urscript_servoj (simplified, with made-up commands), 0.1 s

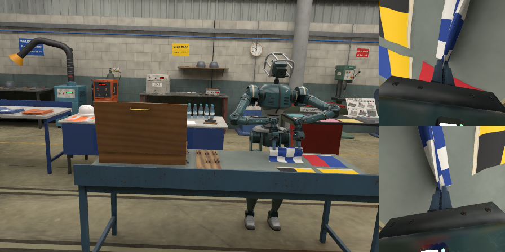R joints 48 32 -77 113 35 -89 -14, 415 -92 81, 33 -1 -94, 94 -1 33, 2. L joints 73 33 -104 114 45 -73 1, 422 97 84, 35 -1 -94, -93 1 -35, 3. Torso joints 484. Base. Camera 2498 -752 663, -98 0 -20, 0 100 3
right: servoj([0.8369, 0.5609, -1.3377, 1.9782, 0.6072, -1.5564, -0.2479])
right: rq_move(250)
left: servoj([1.2730, 0.5836, -1.8229, 1.9816, 0.7867, -1.2816, 0.0098])
left: rq_move(249)
set_torso([0.484])
set_base([0.000, 0.000, 0.0000])

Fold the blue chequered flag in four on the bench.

right: servoj([0.7768, 0.5784, -1.3932, 2.0308, 0.4703, -1.5349, -0.1810])
right: rq_move(255)
left: servoj([1.2118, 0.5894, -1.8679, 2.0385, 0.6229, -1.3020, 0.1102])
left: rq_move(243)
set_base([0.000, 0.000, 0.0001])
